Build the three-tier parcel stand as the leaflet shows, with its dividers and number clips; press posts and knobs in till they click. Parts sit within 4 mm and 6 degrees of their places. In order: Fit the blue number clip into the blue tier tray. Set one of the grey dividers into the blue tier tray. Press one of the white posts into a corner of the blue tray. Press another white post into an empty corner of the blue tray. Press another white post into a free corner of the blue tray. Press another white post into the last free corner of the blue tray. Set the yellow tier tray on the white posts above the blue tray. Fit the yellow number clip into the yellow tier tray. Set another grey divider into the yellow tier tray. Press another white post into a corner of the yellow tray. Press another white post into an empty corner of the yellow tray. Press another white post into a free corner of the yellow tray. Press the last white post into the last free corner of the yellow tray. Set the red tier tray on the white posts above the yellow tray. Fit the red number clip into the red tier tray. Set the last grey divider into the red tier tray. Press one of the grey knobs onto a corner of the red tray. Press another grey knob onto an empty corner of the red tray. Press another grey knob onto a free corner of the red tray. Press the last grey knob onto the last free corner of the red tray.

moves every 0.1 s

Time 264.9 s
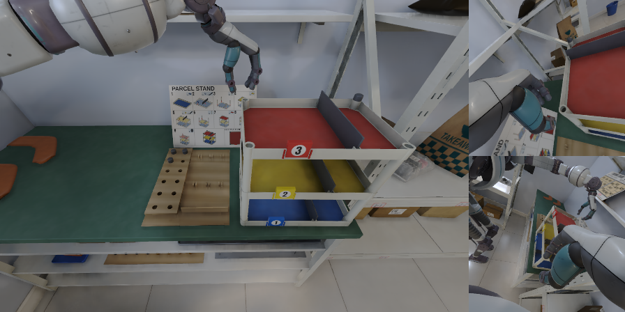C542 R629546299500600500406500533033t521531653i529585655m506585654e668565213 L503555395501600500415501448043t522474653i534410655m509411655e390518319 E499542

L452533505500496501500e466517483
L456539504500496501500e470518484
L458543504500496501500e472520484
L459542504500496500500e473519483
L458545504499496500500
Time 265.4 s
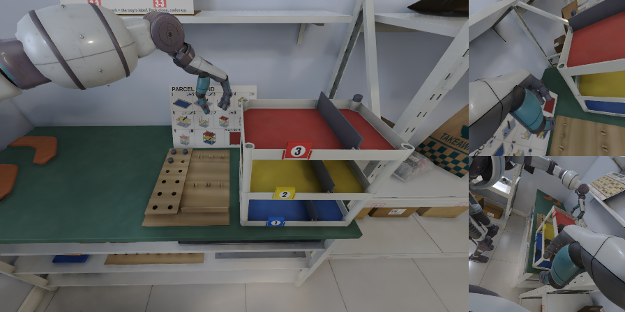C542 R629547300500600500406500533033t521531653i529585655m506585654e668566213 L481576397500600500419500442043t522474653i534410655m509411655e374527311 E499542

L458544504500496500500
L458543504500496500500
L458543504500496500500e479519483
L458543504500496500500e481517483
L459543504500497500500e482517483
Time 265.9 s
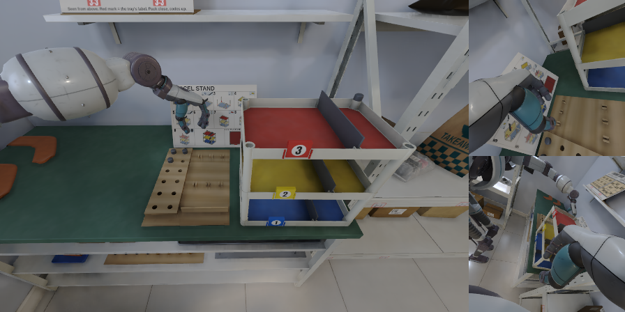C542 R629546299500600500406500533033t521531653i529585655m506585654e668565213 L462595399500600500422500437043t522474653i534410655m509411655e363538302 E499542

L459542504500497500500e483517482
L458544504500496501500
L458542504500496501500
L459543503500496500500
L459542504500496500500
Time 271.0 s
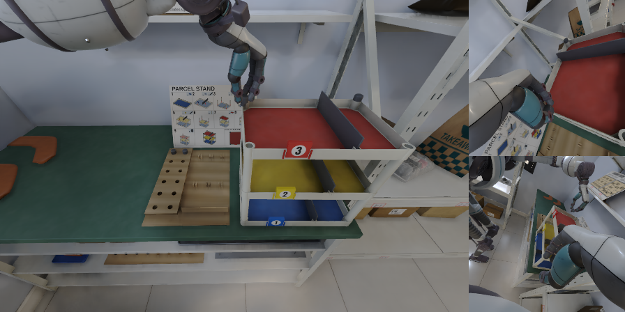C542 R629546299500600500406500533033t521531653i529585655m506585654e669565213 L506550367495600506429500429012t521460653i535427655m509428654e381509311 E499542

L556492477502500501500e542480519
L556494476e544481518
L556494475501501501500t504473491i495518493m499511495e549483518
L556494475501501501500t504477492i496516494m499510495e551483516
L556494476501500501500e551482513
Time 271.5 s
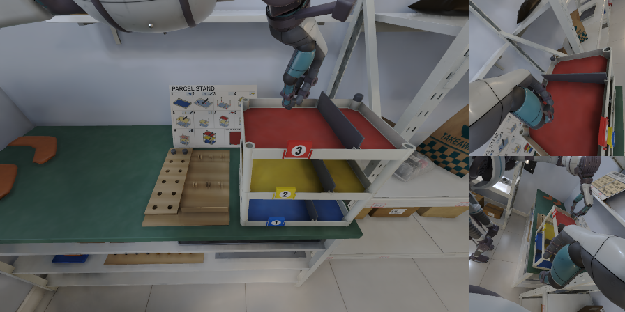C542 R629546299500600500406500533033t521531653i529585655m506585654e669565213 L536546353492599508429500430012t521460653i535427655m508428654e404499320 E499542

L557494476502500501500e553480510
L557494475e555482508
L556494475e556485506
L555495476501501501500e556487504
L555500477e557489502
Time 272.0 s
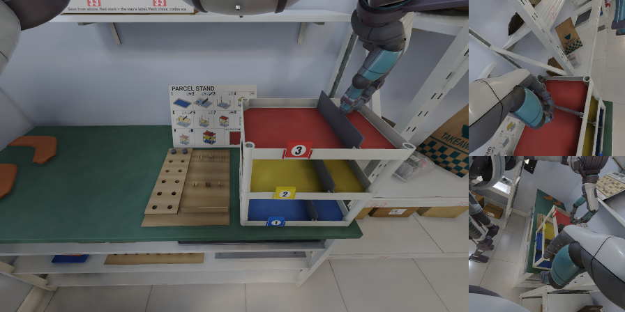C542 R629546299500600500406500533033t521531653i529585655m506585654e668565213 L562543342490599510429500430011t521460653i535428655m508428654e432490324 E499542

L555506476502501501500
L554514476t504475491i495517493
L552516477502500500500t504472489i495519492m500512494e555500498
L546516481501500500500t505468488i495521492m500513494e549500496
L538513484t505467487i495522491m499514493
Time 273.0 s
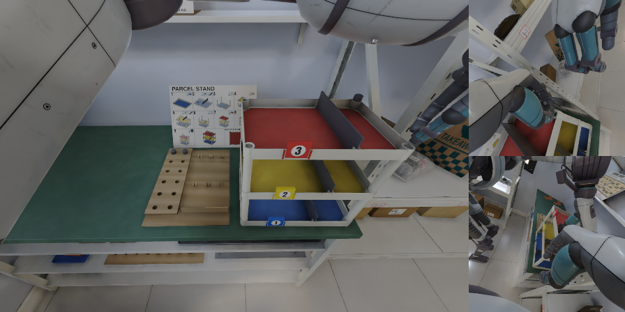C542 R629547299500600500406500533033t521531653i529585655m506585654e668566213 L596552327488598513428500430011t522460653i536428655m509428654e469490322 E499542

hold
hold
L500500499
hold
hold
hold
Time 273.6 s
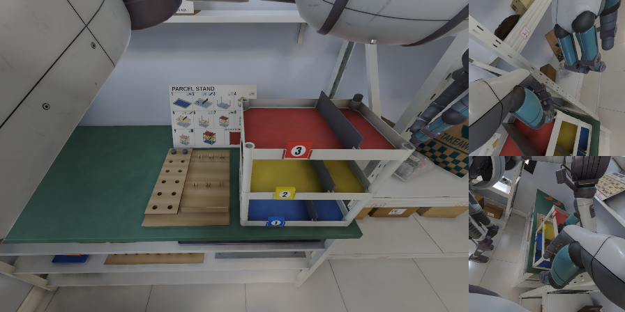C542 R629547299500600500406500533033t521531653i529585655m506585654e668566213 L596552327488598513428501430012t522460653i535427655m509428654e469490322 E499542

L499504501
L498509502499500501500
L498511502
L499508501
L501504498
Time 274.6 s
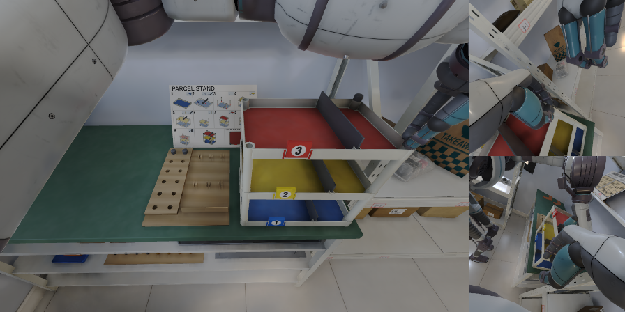C542 R629546299500600500406500533033t521531653i529585655m506585654e669565212 L595557328494600506428500430012t522460653i534427655m509428654e465494324 E499542

Lt504475491i496519492
Lt503476492i496518493m499509496
Lt503477492
Lm500509496
hold
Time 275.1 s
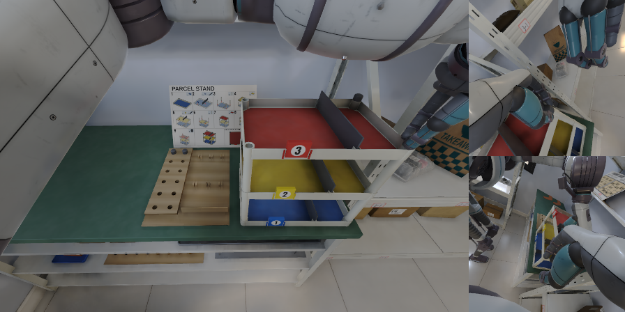C542 R629546299500600500406500533033t521531653i529585655m506585654e668565213 L595557328494600506428500430012t521460653i534427655m508428654e465495325 E499542

L499501501498500498500
L498503502495500495500
L497507503494500494500
L498512502t504475491
L499517501t504471490i496520492m500511495
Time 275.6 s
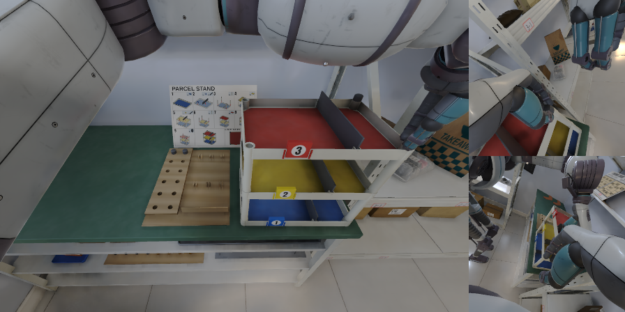C542 R629546299500600500406500533033t521531653i529585655m506585654e669566213 L595558328501600501428501430012t522460653i534428655m509428654e461500327 E499542

L501521500t503467487i497519493m499513493
L500522501t504465486m499514493
L500522501
Li495518493
hold
hold
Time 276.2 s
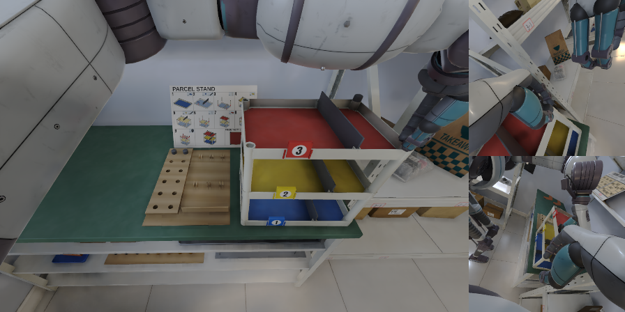C542 R629546300500600500406500533033t521531653i529585655m506585654e669566213 L595558329501600501429502430011t522459653i536428655m508428653e461501328 E499542

L501511502t502483495i497510497m500508497e502501500
L501502502t501500500i501500500m500501500e501495498
L501501502t500501500m500499500e500497499
L501501501i500499500
L500500500t500499500m500498500
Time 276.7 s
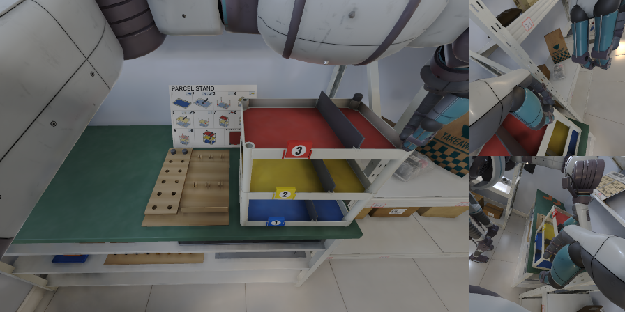C542 R629546299500600500406500533033t521531653i529585655m506585654e668565213 L594558328500600500428500430015t522462653i537426655m508427653e460499327 E499542

L500497500t500500499i499499500m500498500
L500488500t500503499i500495499m500494500
L496479502t500508500i500488499m501490501
L481476511t500511501i498486499m501488501
L464480520t500509501m501490501e463495501
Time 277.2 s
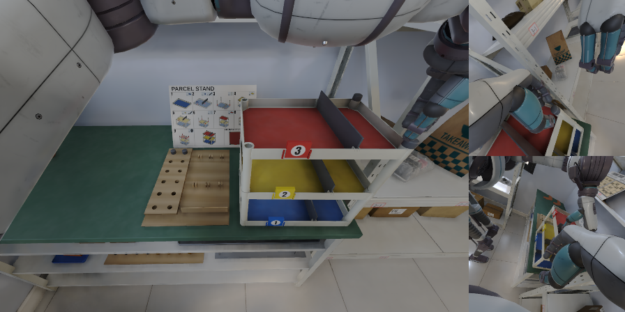C542 R629546299500600500406500533033t521531653i529585655m506585654e668565213 L592551330499600500428500430033t522469653i536415655m509416654e457497327 E499542

L451484528t500505500e451497501
L447487530t500501500e448500500
L447490531499499500500e447506500
L448495529e448507498
L448498529
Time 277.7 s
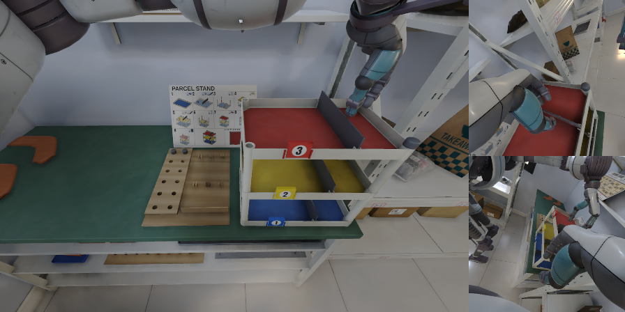C542 R629546299500600500406500533033t521531653i529585655m506585654e668565213 L565545346500600500429500430043t522473653i534410654m509411655e432498327 E499542

L448501530
L447504530e454513494
L447506530e454513492
L447506530e455513490
L448506530500499500500e457514489
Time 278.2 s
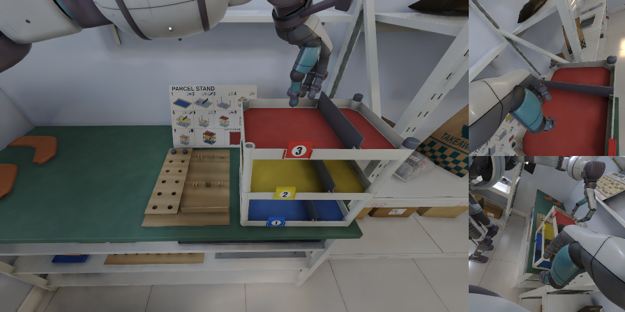C542 R629546299500600500406500533033t521531653i529585655m506585654e668566213 L538547361500600500429500430043t522473653i534410654m509411655e408505323 E499542

L448506530
L448505530
L448506530
L448506530e468512486
L447505530e469510485
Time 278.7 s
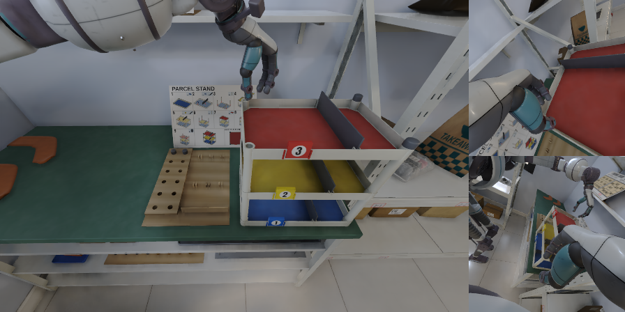C542 R629546299500600500406500533033t521531653i529585655m506585654e668565212 L512550376500600500429500429043t522473653i534410654m509411655e389513317 E499542

L447507529e470512485
L450511528e473514486
L453521527500499501500
L459531524
L464541521
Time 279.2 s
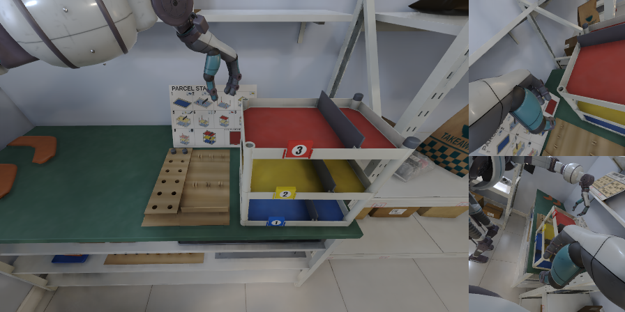C542 R629546299500600500406500533033t521531653i529585655m506585654e668565213 L489559389500600500430500429043t522473653i534410654m509411655e376520311 E499542

L467548519e484526492
R500500500 L468548519e486524492
L467547519e486523491
L467548518e487523491
L467548519e489524492
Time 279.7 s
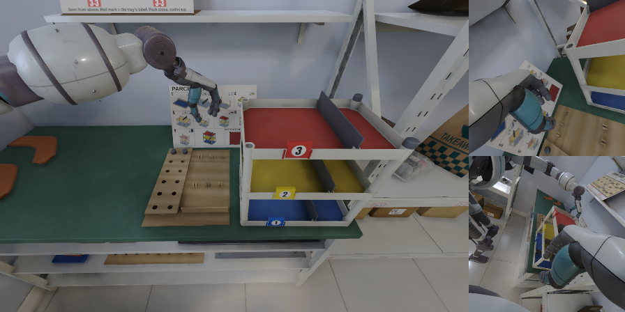C542 R629546299500600500406500533033t521531653i529585655m506585654e668566213 L473584399500600499430499429043t522473653i534410654m509411655e369533307 E499542

L467547519e490523492
L467548519e492523493
L467548519501499500500e494522495
L468547519e495522495
L467548518e497523496
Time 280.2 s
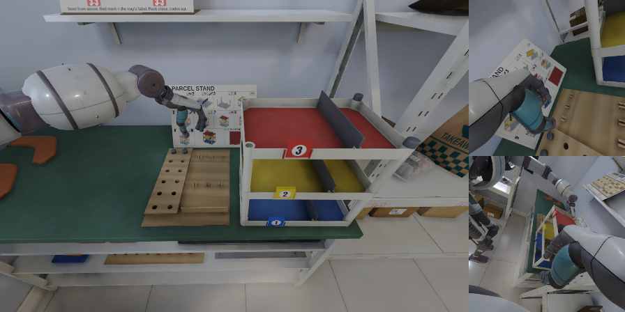C542 R629546299500600500406500533033t521531653i529585655m506585654e668565213 L458605408500600500430500428043t522473653i534410654m509411655e365544304 E499542

L467546518e499522497
L468545518e502521500
L472541516e503519501
L477534513
L484523510
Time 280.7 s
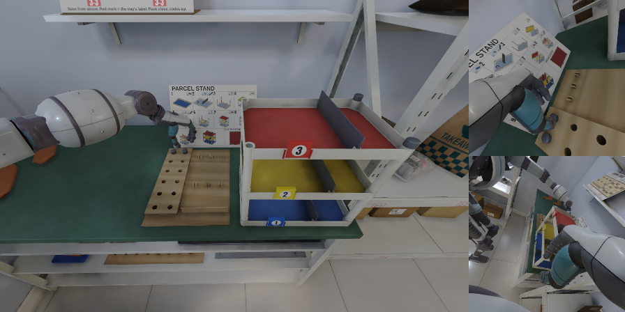C542 R629546299500600500406500533033t521531653i529585655m506585654e668565213 L442627416500600500430500428043t522473653i534410654m509411655e366555303 E499542

L489516506
L495507503
hold
hold
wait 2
L501505499499500500500t500496500i500503500m500504500
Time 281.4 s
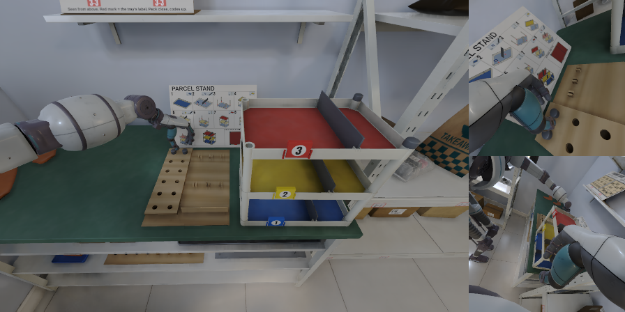C542 R629546299500600500406500533033t521531653i529585655m506585654e668565213 L440630418500600500431500428043t522473653i534410654m509411655e366557303 E499542

L501511498t500495500i500504500m500506500
L501519498t500495500i500504500
L500521500t500496500i500504500m500506500
L500518500t500496500i500504500m500506500
L500512500t499496500i500504500m500506500
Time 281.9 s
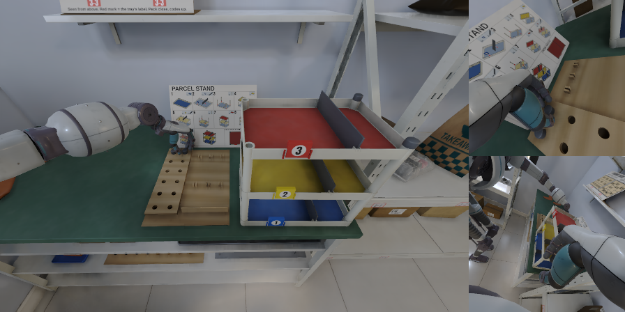C542 R629546299500600500406500533033t521531653i529585655m506585654e668565213 L441638417500600499431499428028t522467653i534416654m509420655e368561303 E499542

L500506500t499496500i500504500m500506500
Lt500496500i500504500m500506500
Lt500495500i500504501m500506500
Lt500495500i500504500m500500499
Lt500499500i500505500
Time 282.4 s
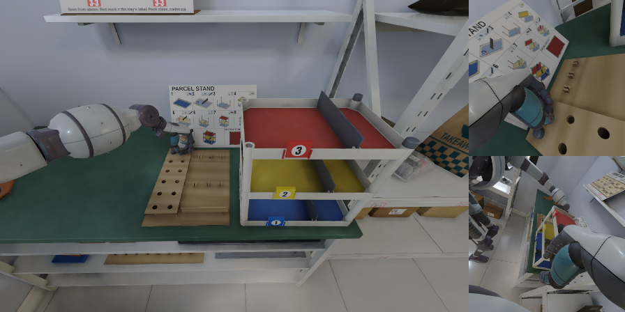C542 R629546299500600500406500533033t521531653i529585655m506585654e668565213 L441639417500600500430500428018t522463654i534423655m509425655e368562304 E499542

Li500506499
L499499500i500505500e499496500
L500493500t500492498i499502499m500503499e498493500
L501483499t502479493i498507497m499509496e496490499
L505473497t503473491i498510496m499511495e496488499
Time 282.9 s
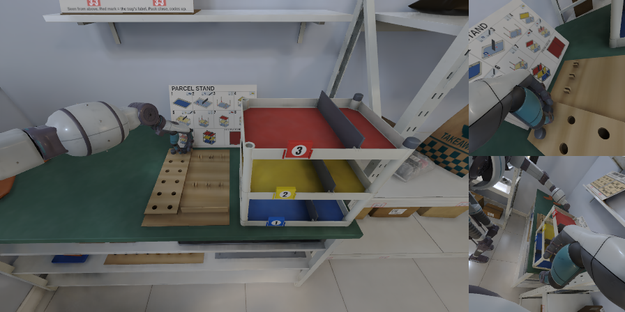C542 R629546299500600500406500533033t521531653i529585655m506585654e668565212 L441637417500600499431499428014t521460653i534426654m509425654e367559303 E499542

L515464493501500500500i498512496m499511495e496482500
L525458489502501501500m499512495
L532456486502501502500
L532454486t503473490i497514495m500514494
L532454486501500502500t503470488i497515494m500516493e502476504
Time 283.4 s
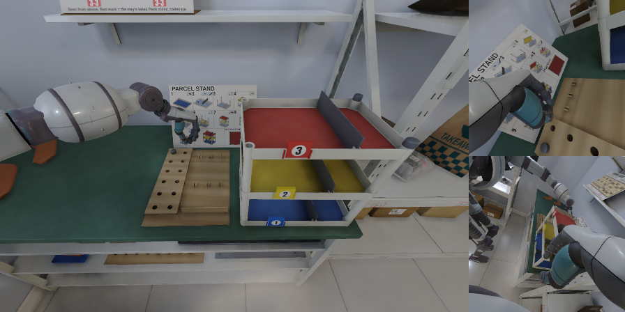C542 R629546299500600500406500533033t521531653i529585655m506585654e668565213 L451619413498600502430500429012t522458653i534427654m508425654e366550304 E499542

L532455485t504469487i497516493m500517492e504475506
L533455485501501502500e505475506
L533456485501501502500i496516494e507478507
L533454486e508477507
L532454485501500501500e509478507
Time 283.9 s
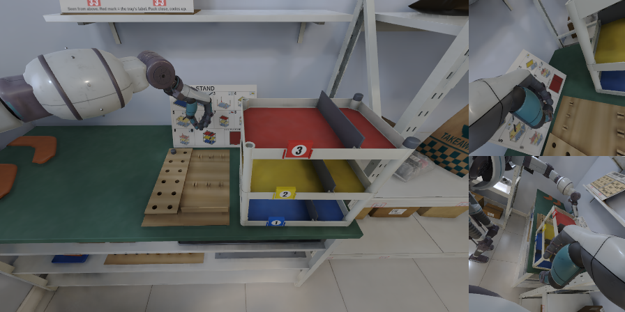C542 R629546299500600500406500533033t521531653i529585655m506585654e668565213 L468593404495600505429500429012t522457652i535426654m509424655e368538307 E499542

L532455485501500501500e510477507
L532454485502500502500e514474509
L532455485e516475510
L532455486501501502500e516474509
L533456485501501502500
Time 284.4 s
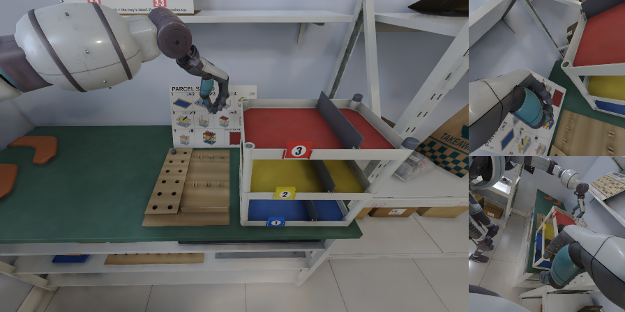C542 R629546299500600500406500533033t521531653i529585655m506585654e668565213 L484571397492599507429500429012t522457652i534426654m509424655e375526311 E499542

L533455486502501502500
L534458485
L536466484502500501500e523476510
L535478484502500502500e522480509
L533489485e521485509
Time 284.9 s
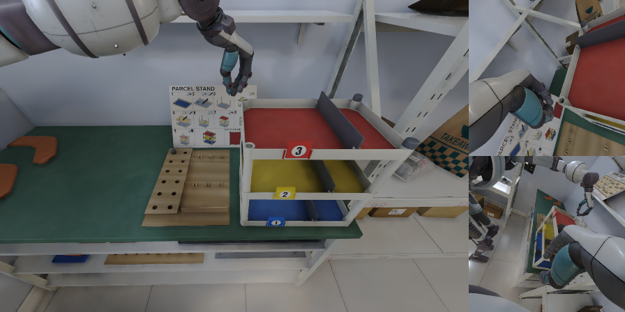C542 R629546299500600500406500533033t521531653i529585655m506585654e668565213 L501553390489599511429500430012t522457652i534426654m509424655e386514316 E499542

L525498488501501501500t503470488m498518491
L517498493
L507499497
L502499499500500500500
hold
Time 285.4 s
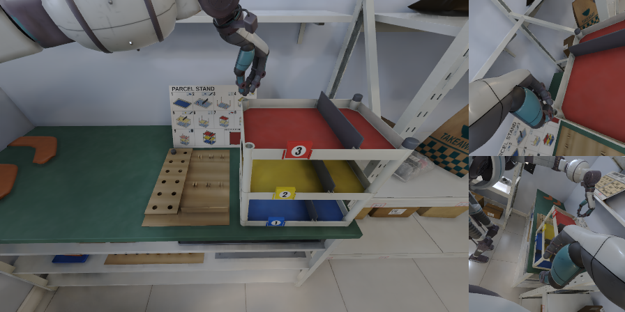C542 R629547299500600500406500533033t521531653i529585655m506585654e668566213 L509552386488599512428500430011t522457652i534426654m507425654e390512318 E499542

hold
hold
L500505500
L500509500
L499511500
L500508500t502471488
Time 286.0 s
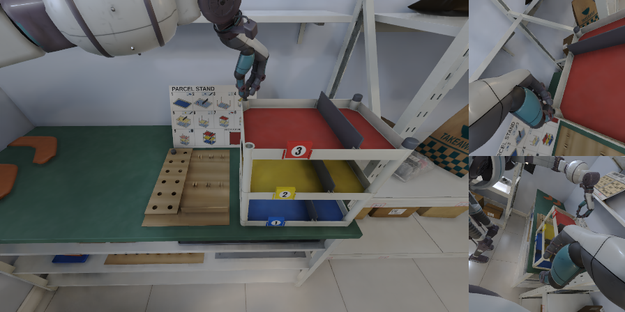C542 R629547299500600500406500533033t521531653i529585655m506585654e668566213 L509554386488599512428500430011t522457652i534426654m507425654e390514318 E499542

L501505499
L503503498
L500503500497500497500
L497504503494500494500
L496503504494500494500
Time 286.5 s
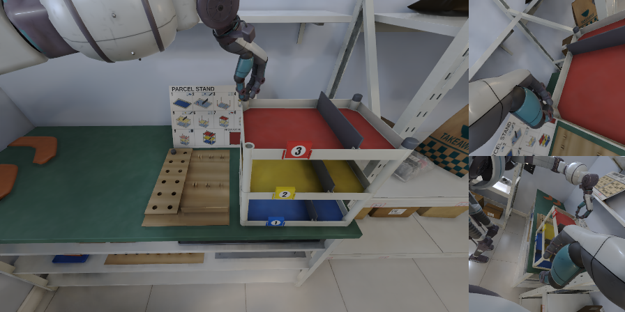C542 R629547299500600500406500533033t521531653i529585655m506585654e668566213 L509556386490599510428500430011t522457652i534427654m507425654e389516319 E499542

hold
hold
hold
L498502501497500497500
L497505502494500494500
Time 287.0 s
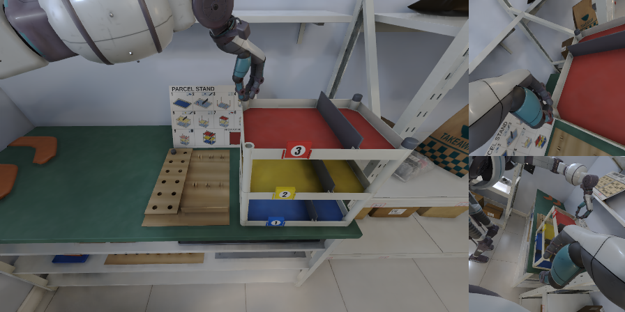C542 R629547299500600500406500533033t521531653i529585655m506585654e668566213 L508557386496600505428500430011t522457652i534426654m507425654e388518318 E499542

L497510503494500495500e495509499
L499513502
L499518501
L500520501t504468487i497516494m500516493
L499521501
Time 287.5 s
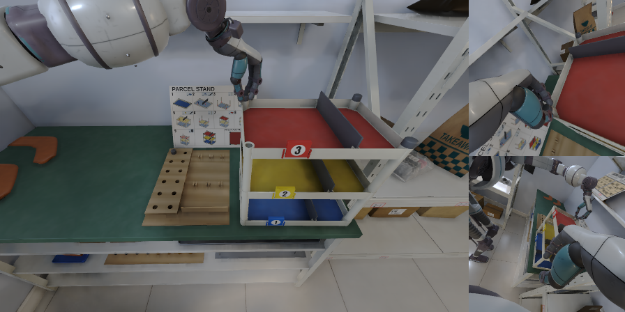C542 R629546299500600500406500533033t521531653i529585655m506585654e668566214 L508558387501600501428501430011t522458652i534427654m507425654e387521319 E499542

hold
hold
L500520502
hold
L500515502t502484495i498508498m501508497
L500505502t500499500i500501500m500501500
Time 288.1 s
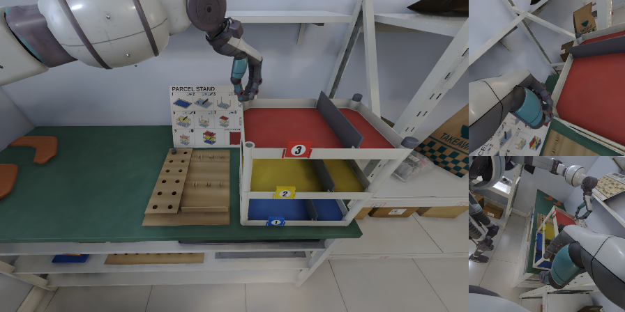C542 R629546299500600500406500533033t521531653i529585655m506585654e669565214 L508558387501600500428501430012t522458652i534426654m508425654e387521319 E499542

L500501501t500501500i500499500m500499500
L500500501
Lt500500499i500499500m500499500
L499499500i500499500m500499500
L499494500t500504500i500495500m500495500
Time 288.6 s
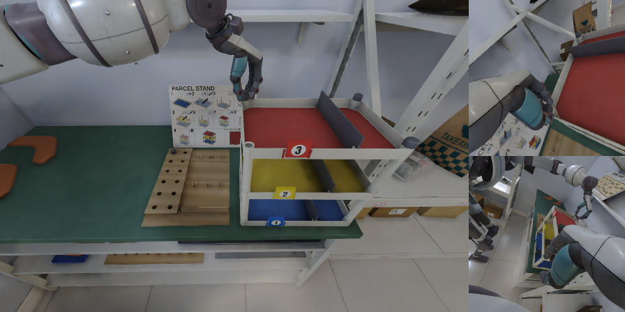C542 R629546299500600500406500533033t521531653i529585655m506585654e668565213 L508557386500600499428499430016t522460652i535424655m507423654e387520318 E499542

L500484500t500509500i499489499m501489500e500490498
L491479504t500512501i499485499m501487500e497489496
L474480509i499490500m501492500e486493490
L460494514500499500500i500497501m501498501
L455514516
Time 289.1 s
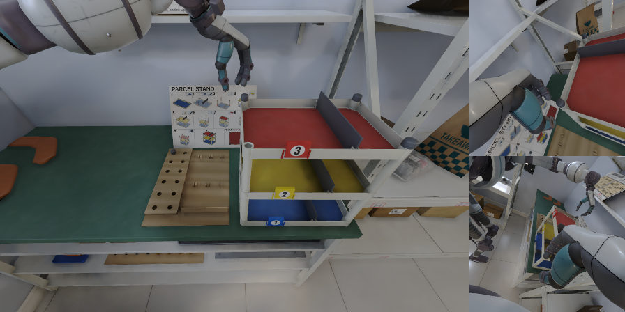C542 R629546299500600500406500533033t521531653i529585655m506585654e668566213 L497551391500600500429500430042t522473653i534410655m509410655e383518315 E499542

L457533516m500501500
L461540516e477523488
L464542514e479521488
L465543513e481520488
L464542513
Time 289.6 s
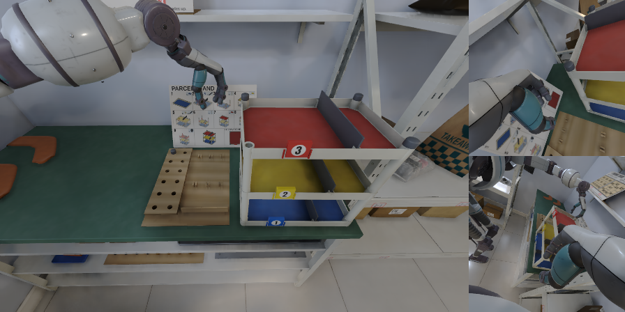C542 R629546299500600500406500533033t521531653i529585655m506585654e668566213 L478571398500600499429500430042t522473653i534411655m509411654e372528309 E499542

L463542513
L463544513500499500500
L464543514
L464542514e489518491
L465542513e490516491
